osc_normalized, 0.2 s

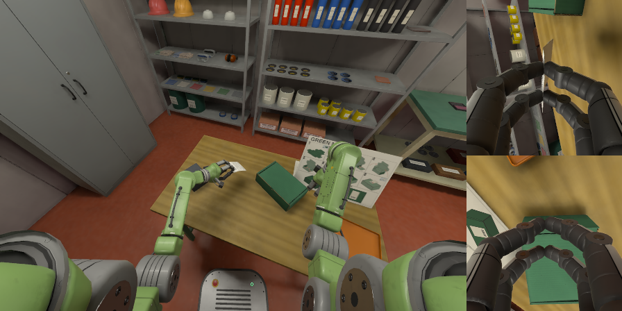R 473 -374 170, -1 0 -100, -61 79 0, 0, tips 18 -5 146, 18 8 146, -18 6 146, -18 -7 146. L 585 30 173, 59 -67 -45, -30 34 -89, 0, tips 19 5 145, 18 -6 146, -18 -7 146, -18 4 146. Base. Camera 111 1 825, 65 1 -76, 2 -100 0

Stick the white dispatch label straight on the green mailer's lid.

[0.019, -0.001, 0.001, 0.000, 0.000, 0.000, 1.00, 0.000, 0.000, 0.000, 0.000, 0.000, 0.000, 0.000, 0.000, 0.000, 0.000, 0.000, 0.000, -0.026, -0.243, -0.005, -0.003, -0.005, -0.006, 1.00, 0.000, 0.000, 0.000, 0.000, 0.000, 0.000, 0.000, 0.000, 0.000, 0.000, 0.000, 0.000, 0.000, 0.000, 0.000]
